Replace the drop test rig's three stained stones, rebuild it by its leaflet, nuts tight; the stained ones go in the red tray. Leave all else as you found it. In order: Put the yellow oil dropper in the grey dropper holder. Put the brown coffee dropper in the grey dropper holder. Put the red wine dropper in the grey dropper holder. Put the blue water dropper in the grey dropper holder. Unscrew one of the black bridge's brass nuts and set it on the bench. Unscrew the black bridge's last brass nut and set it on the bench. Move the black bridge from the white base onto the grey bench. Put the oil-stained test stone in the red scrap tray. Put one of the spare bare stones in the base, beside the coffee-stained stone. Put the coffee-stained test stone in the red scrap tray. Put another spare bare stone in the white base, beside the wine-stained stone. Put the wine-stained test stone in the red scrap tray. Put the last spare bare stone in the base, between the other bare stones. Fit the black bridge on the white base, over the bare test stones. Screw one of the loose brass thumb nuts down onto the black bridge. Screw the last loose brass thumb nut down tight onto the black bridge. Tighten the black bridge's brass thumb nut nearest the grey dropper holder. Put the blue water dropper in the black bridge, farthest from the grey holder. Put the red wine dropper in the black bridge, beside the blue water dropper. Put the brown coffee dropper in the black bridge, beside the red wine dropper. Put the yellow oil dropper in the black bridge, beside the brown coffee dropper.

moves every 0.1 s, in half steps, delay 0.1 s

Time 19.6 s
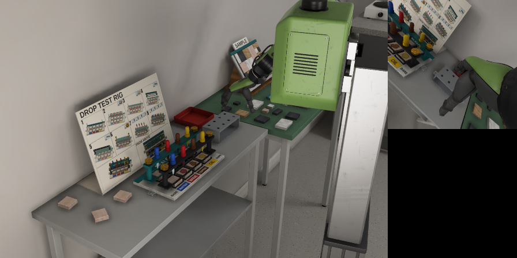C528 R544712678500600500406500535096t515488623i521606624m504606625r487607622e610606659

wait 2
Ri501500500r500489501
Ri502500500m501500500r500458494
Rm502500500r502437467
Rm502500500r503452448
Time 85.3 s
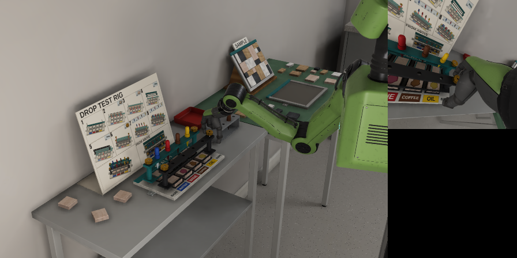C528 R516721639500600500444500583048t515505624i516592625m507544574r490540566e595706607

R546502493500510500500i498494500
R537502520500518498500i498497500
R514502539498518498500i498500500
R481500547500512500500i499502500
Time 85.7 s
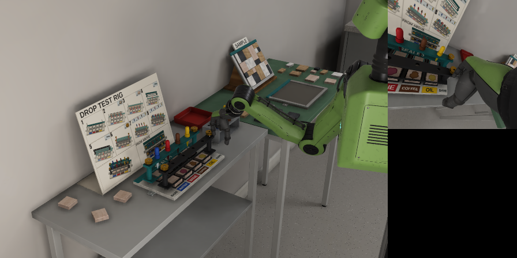C528 R524721639500600500450500587045t515505624i515585625m507544574r490540566e601708608

R449502551500502500500
R439502547500496500500i501503500
R460500528
hold
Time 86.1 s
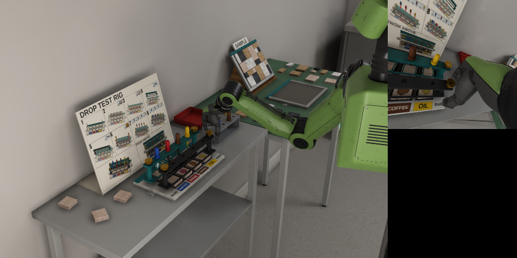C528 R514721648500600499452501588046t515505624i515588625m507544574r490540566e593703610

hold
hold
hold
Rt500503500i500498500
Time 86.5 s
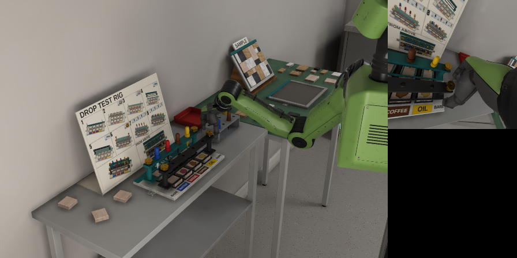C528 R514721649500600500451500587046t515505624i515588625m507544574r490540566e592703610

Rt500505500i500495500
Rt500505500
Rt500505500i500495500
Rt500504500i500495500
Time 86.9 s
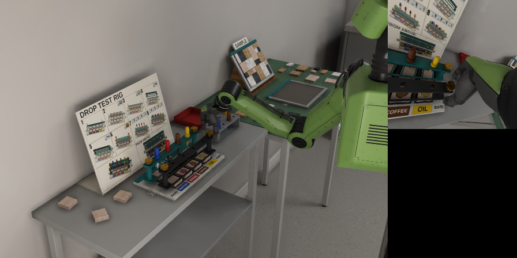C528 R514721649500600500451500587039t515510624i515584625m507544574r490540566e592703610

Rt500504500i500495500
Rt500503500i500495500
Rt500503500i500495500
Rt500504500i500495500
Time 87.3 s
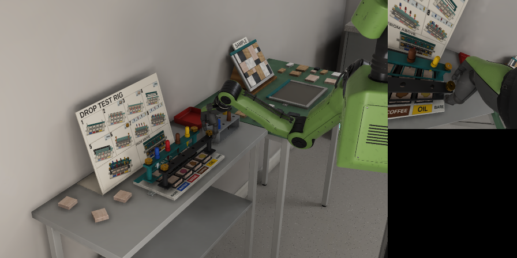C528 R514721649500600500451500587031t515514624i515577625m507544574r490540566e592703610

Rt500504500i500495500
Rt500504500i500495500
Rt500504500i500495500
Rt500504500i500495500
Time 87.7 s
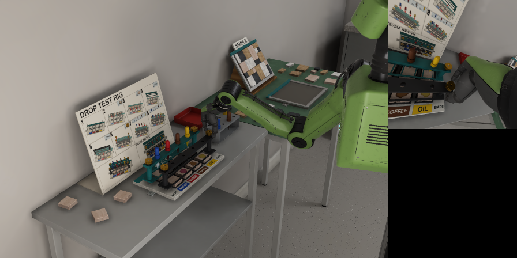C528 R514721649500600500451500587024t515519624i515571625m507544574r490540566e592703610

Rt500504500i500495500
Rt500504500i500494500
Rt500504500i500494500
Rt500504500i500499500
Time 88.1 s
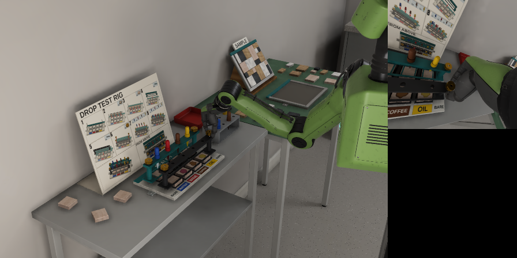C528 R514721649500600500451500587016t515524624i515566626m507544574r490540566e592703610

Rt500505500
Rt500505500i500500499
Rt499500500i501497499
Rt500503499i501492498r500500499
Rt501508498i502487497m500499497r500500497
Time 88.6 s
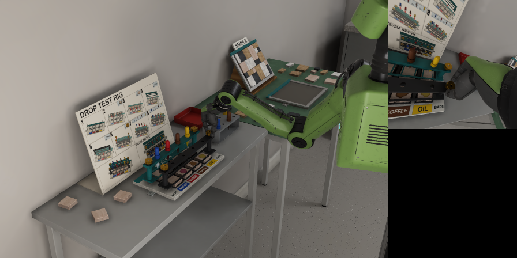C528 R514721649500600500451500587013t515528625i515566626m507544574r490540566e592703610

Rt501511497i502486496
Rm500500497r500500497
Rm500500497r500500497
Rm500500497r500500497
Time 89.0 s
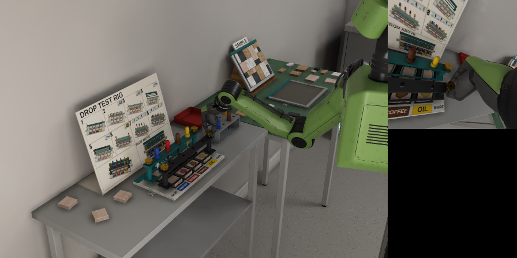C528 R514721649500600500451500587011t515528624i515564625m507543571r490540563e592703610

Rm500500497r500500497
hold
R500494498m500500497r500501497
R500486498
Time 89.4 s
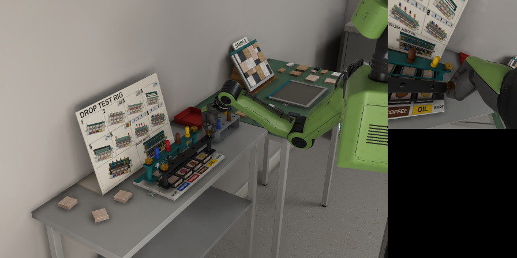C528 R514721649500600500451500587011t515528624i515564625m507544567r490540559e592703610

R500480498500502500500m500500497r500501498
R500478498
R500486500t502511497m500501498r500501499
R500492500
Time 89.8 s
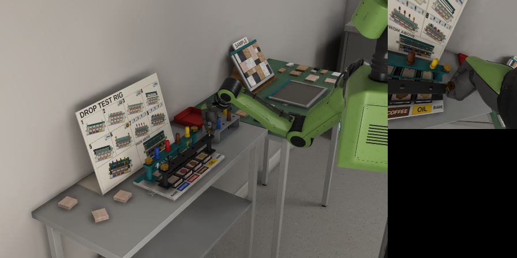C528 R514718648500600500452500588011t515528624i515564625m507544564r490542557e591702611

hold
hold
R524500509500512500500
R549502519500524500500
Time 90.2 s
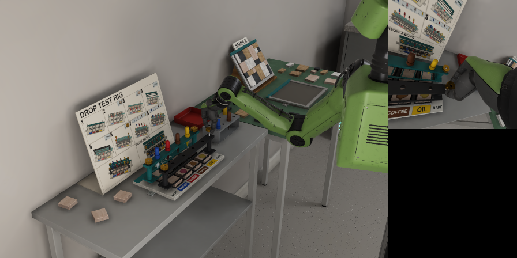C528 R514717649500600500452500588012t516528624i515564625m507545563r490542556e591702611

R571516528500534500500
R578534531500538500500
R578552531500538500500
R569564526500532500500
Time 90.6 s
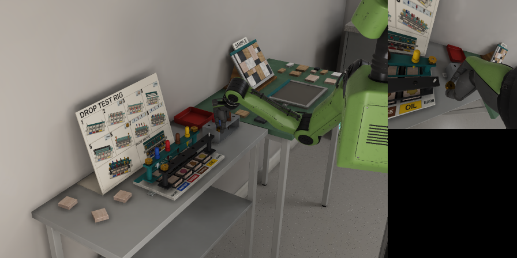C528 R526721653500600500472500596012t516528624i515564625m507545563r490542556e600702615

R545584517500512498500
R524596509500492498500
R508586502500484500500
R502560500500486500500
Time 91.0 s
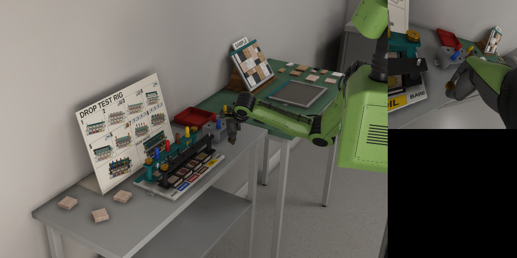C528 R536737657500600500482500598012t516528624i515564625m507545563r490542556e612705615

R500530498
R500510498
hold
hold
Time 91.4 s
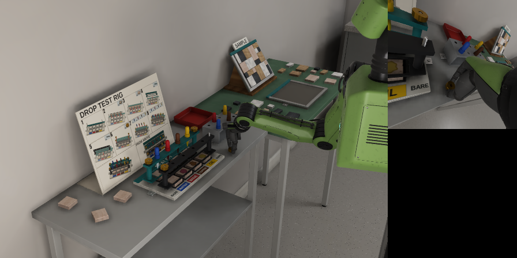C528 R537745657500600500476501597012t516528624i515564625m507545563r490542556e614706613

Rt500509498i501491498r500501500
Rt500503499i500497499r500501500
Rt500499500i500501500r500499500
Rt500498500i500502500r500499500
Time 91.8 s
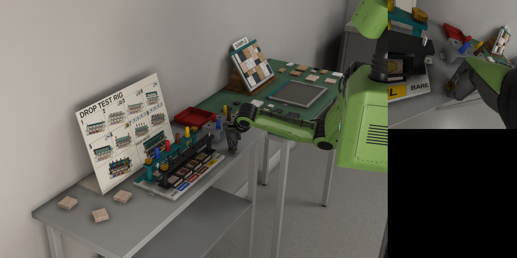C528 R537745657500600500476501597012t516528624i515565625m507545563r490543556e614706613

Rt500497500i500503500
Rt500496500i500504500
Rt500495500i500506500m500499505r500499504
Rm500498507r500498506
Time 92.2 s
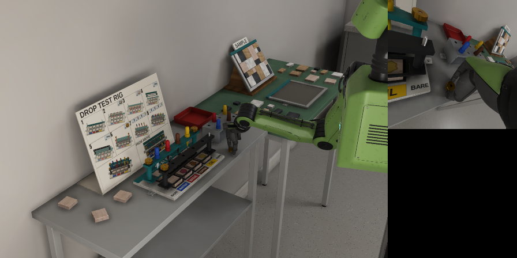C528 R537745657500600500476501597019t516523624i515569625m507545563r490542556e614706613

Ri500503500m499498507r500498506
Rm499500506r500500505
Rr500500504
hold
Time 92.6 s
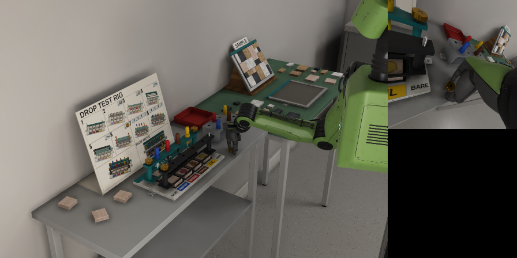C528 R537745657500600500476500597022t516521624i515573625m506543572r490540564e614706613

Rm500501502
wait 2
R498470500500506500500t500491500i500508500
R498438498500514500500t500485500i500515500
R492414494502514502500
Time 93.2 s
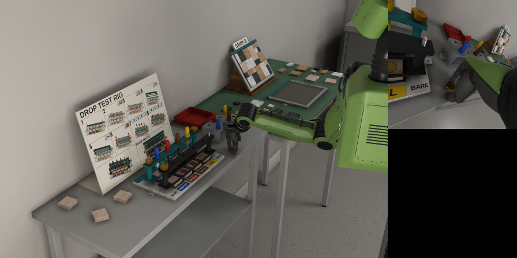C528 R537744657501600499477501597026t515518624i515575626m506544574r490540566e614706614

R487412483
R474424468500490500500
R463444454500476498500
R457458447500468498500
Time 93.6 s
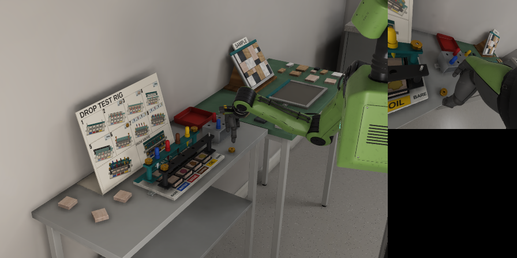C528 R534726654499600500481500598045t515506624i515588625m506544574r490540566e608704616

R455460445500466500500
R455462443500466500500
R457464445500466500500
R463480454500472500500
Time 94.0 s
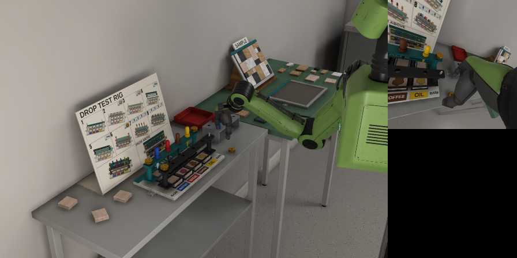C528 R525718643500600500459500591045t515506624i515588625m506544574r490540566e600705611

R472498464500478500500
R485506481
R494504494
hold
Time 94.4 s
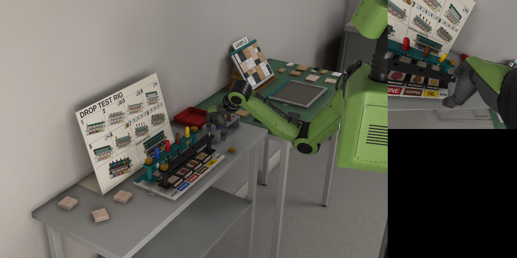C528 R520716636500600500445500583045t515506624i515588625m506544574r490540566e596707607

R498500498500500500500
B500500501
B498500510
B496500528
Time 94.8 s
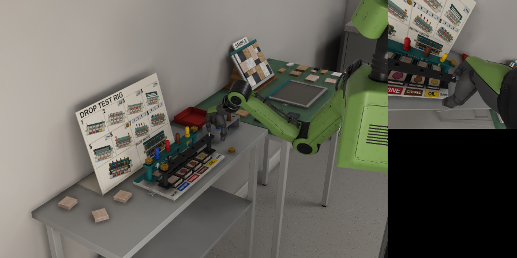C528 R519716636500600500444500583045t515506624i515588625m506544574r490540566e596707607

R500500498500500500500 B493500547
R498498496 B492500560
B491499564
B492499559
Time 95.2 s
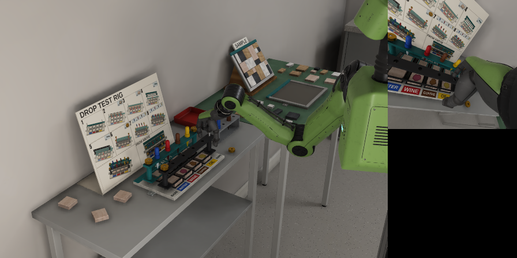C528 R509716623500600500436500577045t515506624i515588625m506544574r490540566e589707602

B493500546
B496500527
hold
R500502502
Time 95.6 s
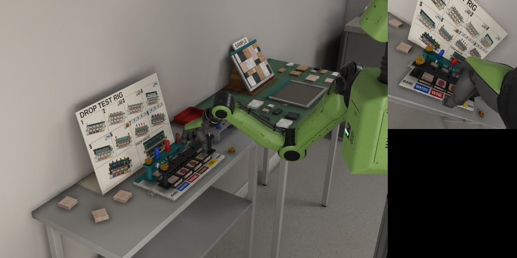C528 R499716605500600500426500567045t515506624i515588625m506544574r490540566e580707596

R500502502
hold
hold
hold
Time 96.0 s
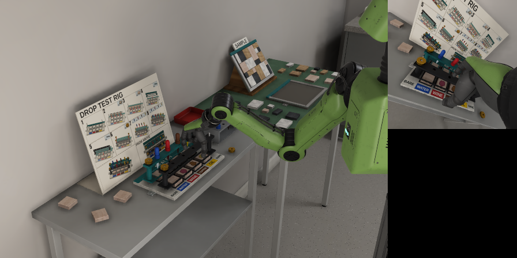C528 R499716606500600500426500567045t515506624i515588625m506544574r490540566e580707596

hold
R475494481500488500500
R450488461500474500500
R429482444500466500500
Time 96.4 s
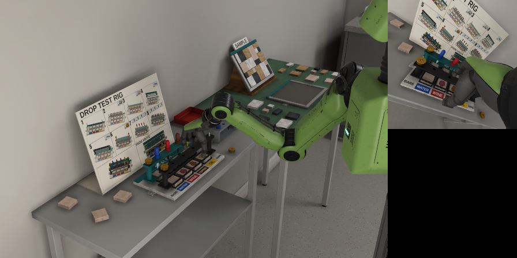C528 R498716605500600500424500565046t515506624i515588625m506544574r490540566e579707595

R423484438500464500500
R427500442500466500500
R441522453500472500500
R466542470500482502500
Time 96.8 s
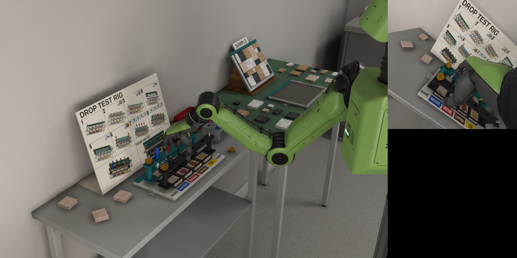C528 R483713593501600500411501545046t515506624i515588625m506544574r490540566e567704585

R489550487
R502536498
hold
R500500500500500500500
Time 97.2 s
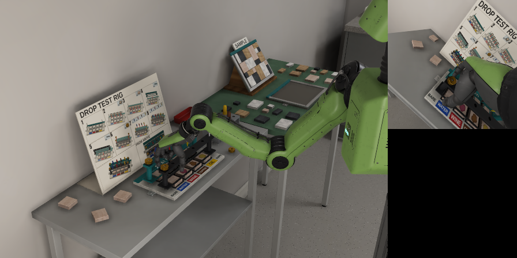C528 R479722590500600500407500538046t515506624i515588625m506544574r490540566e568705581

hold
hold
R504500498
R508500494500498500500
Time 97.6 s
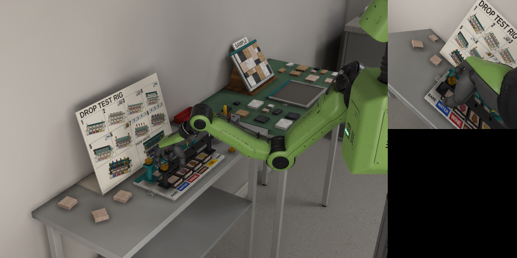C528 R479722590500600500407500537046t515506624i515588625m506544574r490540566e568705581

R513500477500494500500
R518500463500488500500
R532500468i500496500
R545500485500500500500i501493501
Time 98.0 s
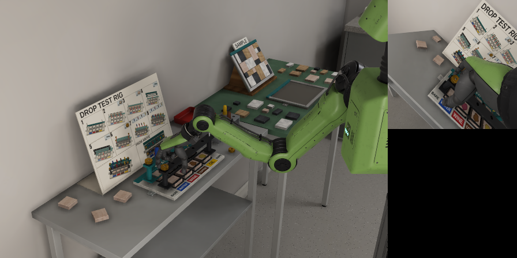C528 R481722586500600500406500534049t515506624i515594625m506544574r490540566e570707579

R543500513500510500500i500491501
R530500536500516498500i498490500
R499500548500516498500i496494500
R472502538500510500500i498499500
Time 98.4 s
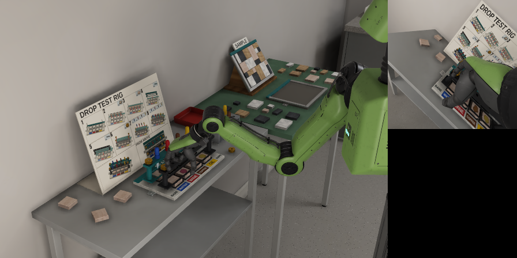C528 R488722586500600500407500537044t515505624i517585626m506544574r490540566e575710581

R455500511500500500500i499503500
R455498485500492500500i500508500
R474498464500486500500i501509500
R501500452500484500500i503503500
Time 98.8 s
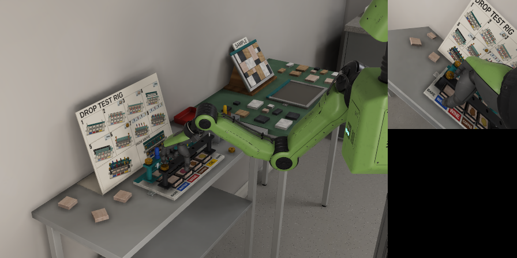C528 R482722591500600500408500539045t516505624i512587625m506544574r490540566e570706582

R530498462i503498500
R547498483500498500500i503494501
R543500513500508500500i501492501
R528500534500514500500i499490501
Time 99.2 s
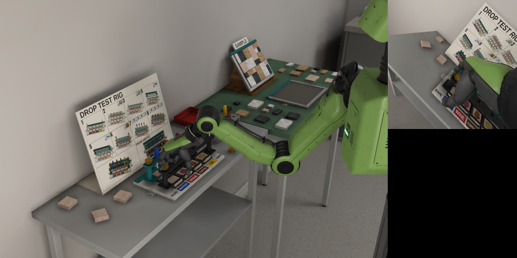C528 R484721584500600500406500533050t515505624i518596625m506544574r490540566e572709578

R501502546500516498500i495492500
R475504547500512498500i495499500
R457502520500502500500i497504500
R453502489500492500500i497509500
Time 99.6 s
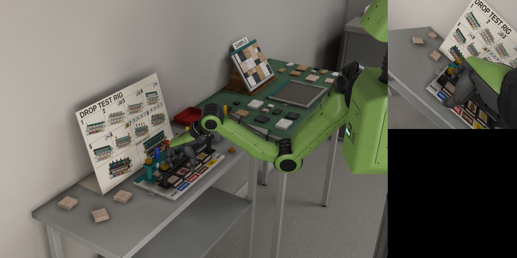C528 R486721590500600500409500541041t516505624i516578625m506544574r490540566e573708583

R472500464500486500500i499510499
R499500452500484500500i501506499
R530498460i503501500
R547498481500498500500i503495501
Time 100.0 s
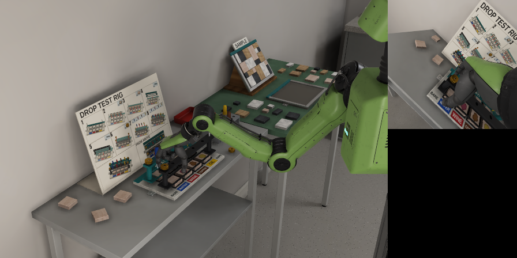C528 R480722587500600500406500534049t516506624i512595624m506544574r490540566e569707579

R545500511500508500500i501491502
R530500534500516500500i498488502
R503502546500516498500i495488501
R477504551500514496500i493495499
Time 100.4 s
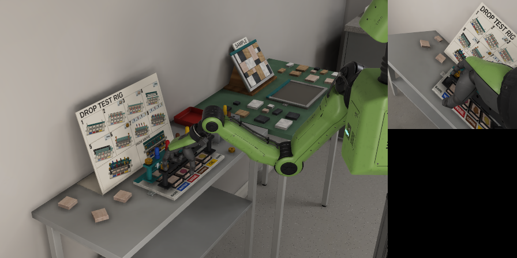C528 R487721584499600500407499536046t515505624i522589626m506544574r490540566e574710580

R456502526500502498500i496503499
R452502491500492500500i497509500
R472500464500486500500i499510500
R501500450500484500500i501506500
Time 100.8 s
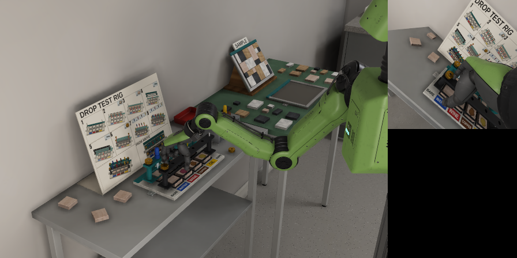C528 R482721591500600500408500539044t516506624i513584625m506544574r490540566e570706582

R530498460i503500500
R547498481500498500500i503494501
R545500511500508500500i501491501
R530500536500516500500i499489501
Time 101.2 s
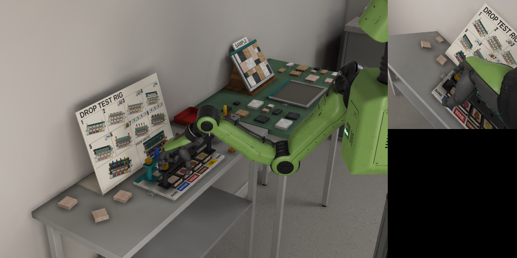C528 R484721584500600500405500532050t516505624i517597624m506544574r490540566e572709578

R501502548500516498500i497490501
R475502549500514498500i496498500
R457502520500502500500i496503500
R453502489500492500500i497509499
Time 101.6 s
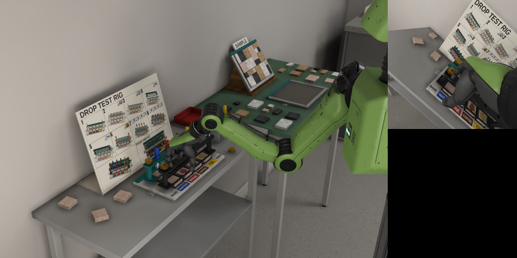C528 R486721590500600500409500541041t516505624i517578626m506544574r490540566e573708583

R472500462500486500500i499510499
R499500452500484500500i501506500
R530498460i502500501
R547498481500498500500i503495501
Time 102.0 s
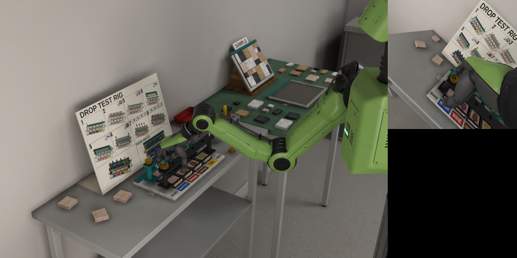C528 R480721587500600500406500534049t516506624i512595624m506544574r490540566e569707579

R546500509500508498500i502490501
R530500534500516498500i498487501
R503502548500516498500i496488501
R475502549500512500500i497496500
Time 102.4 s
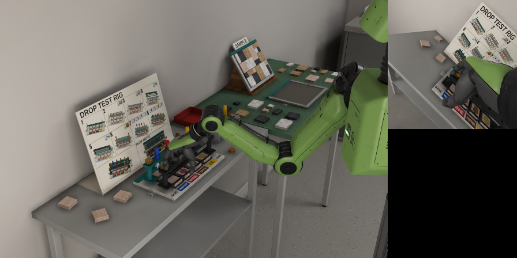C528 R487721585500600500407500536045t515505624i519587626m506544574r490540566e574709580

R455502519500502500500i498502500
R455500485500492500500i498504500
R476498461500486500500i499504500
R505498452500484500500i501500500
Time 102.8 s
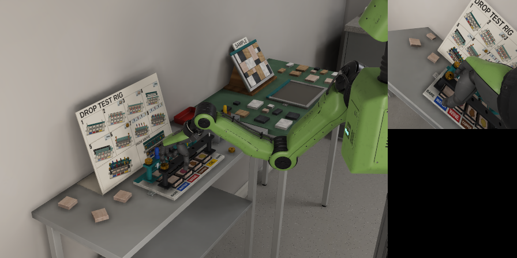C528 R481721591500600500408500539045t516505624i513587625m506544574r490540566e569706582

R534498466
R549500487500498500500i501495500
R545502515500510500500i499494500
R526502536500516500500i498497500
